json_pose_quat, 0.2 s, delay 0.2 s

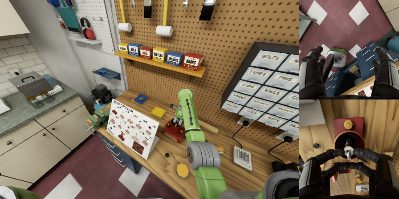R 555 -238 169, -2 -3 -100, 77 -64 0, 17, tips 18 -17 130, 18 16 130, -18 6 129, -18 -6 129. L 179 668 251, 0 0 -100, 99 15 0, 126, tips 18 74 147, 18 -74 147, -18 -74 147, -18 74 147. Base. Head -2 42. Camera 116 -1 795, 75 -3 -66, -4 -100 0
{"right": {"position": [0.555, -0.238, 0.169], "rotation": [0.007, 0.906, 0.423, -0.016], "gripper": 0.017, "thumb": [0.018, -0.017, 0.130], "index": [0.018, 0.016, 0.130], "middle": [-0.018, 0.006, 0.129], "ring": [-0.018, -0.006, 0.129]}, "left": {"position": [0.179, 0.668, 0.251], "rotation": [0.000, 0.650, 0.760, 0.000], "gripper": 0.126, "thumb": [0.018, 0.074, 0.147], "index": [0.018, -0.074, 0.147], "middle": [-0.018, -0.074, 0.147], "ring": [-0.018, 0.074, 0.147]}, "base": [0.000, 0.000, 0.000], "head": [-0.041, 0.725]}

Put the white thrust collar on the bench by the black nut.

{"right": {"position": [0.555, -0.238, 0.194], "rotation": [0.007, 0.905, 0.425, -0.017], "gripper": 0.002, "thumb": [0.018, -0.010, 0.127], "index": [0.018, 0.007, 0.126], "middle": [-0.018, -0.002, 0.125], "ring": [-0.018, 0.001, 0.125]}, "left": {"position": [0.180, 0.668, 0.251]}}
